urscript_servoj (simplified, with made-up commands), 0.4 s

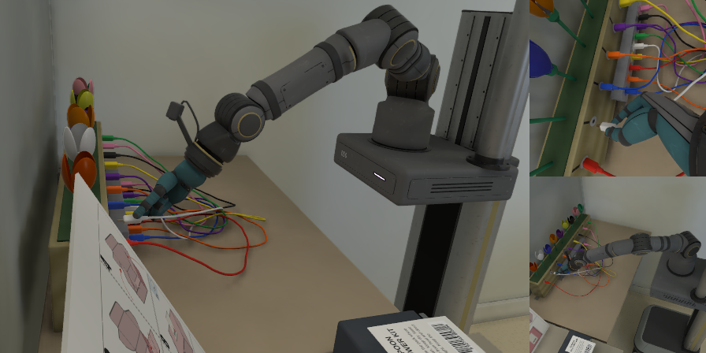R joints -44 65 -35 66 28 21 138, 680 239 105, 75 52 -41, 3 -65 -76, 0, tips 14 30 104, 13 48 105, 6 38 53. Torso joints 587. Base. Camera 740 908 413, -34 -88 -33, -94 33 10
servoj([-0.7758, 1.1414, -0.6028, 1.1515, 0.4938, 0.3652, 2.4088])
rq_move(255)
set_thumb([0.014, 0.030, 0.104])
set_index([0.013, 0.048, 0.105])
set_middle([0.006, 0.038, 0.053])
set_torso([0.587])
set_base([0.000, 0.000, 0.0000])

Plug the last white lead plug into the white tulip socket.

servoj([-0.7778, 1.1808, -0.6301, 1.0987, 0.5011, 0.4045, 2.4620])
rq_move(254)
set_thumb([0.016, 0.038, 0.102])
set_index([0.015, 0.039, 0.102])
set_base([0.000, 0.000, -0.0001])
